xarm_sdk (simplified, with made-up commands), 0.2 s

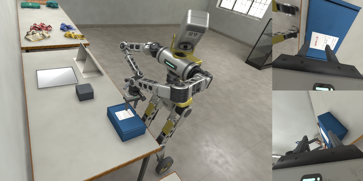R 328 -156 133, 87 43 -23, -26 1 -97, 70. L 395 8 139, 3 0 -100, 100 -8 3, 54. Base. Camera 939 657 892, -53 -61 -58, -81 57 14
right.set_servo_cartesian([328.1, -155.9, 133.4, -103.5, 6.7, -65.5])
right.set_gripper_position(540)
left.set_servo_cartesian([394.6, 8.2, 138.8, 178.1, 0.0, 85.4])
left.set_gripper_position(415)
base.move(0.0, 0.0, 0.0)

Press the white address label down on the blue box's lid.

right.set_servo_cartesian([328.4, -155.8, 133.3, -103.6, 6.7, -65.5])
left.set_servo_cartesian([408.0, 30.8, 179.8, 178.7, 0.2, 85.0])
left.set_gripper_position(695)
